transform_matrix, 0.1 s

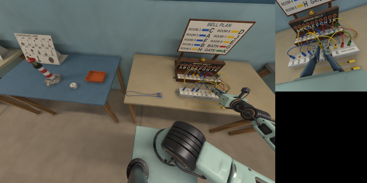R 432 -369 131, 86 0 -52, 0 -100 0, 13. Base. Camera -11 143 687, 54 7 -84, 13 -99 0
matrix: 0.515 0.002 0.857 0.432 0.001 -1.000 0.002 -0.369 0.857 -0.001 -0.515 0.131; gripper: 0.013
base: 0.000 0.000 0.000

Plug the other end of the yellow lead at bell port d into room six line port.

matrix: 0.514 0.003 0.858 0.445 0.002 -1.000 0.003 -0.370 0.858 0.000 -0.514 0.107; gripper: 0.000
